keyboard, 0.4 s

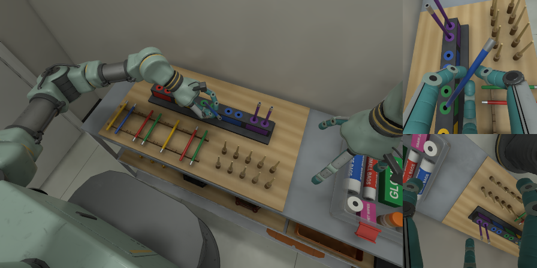R 296 473 185, 0 100 0, -94 0 34, 142, tips 0 -82 147, 71 41 147, -71 41 147. L 12 607 404, 68 71 -17, -4 -19 -98, 16, tips 0 17 146, 12 -7 147, -15 -9 146. Base. Camera 1565, -3 89 46, 100 4 0

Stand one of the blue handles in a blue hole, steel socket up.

L> d54 r9 w19 k32 q15 l21 x15
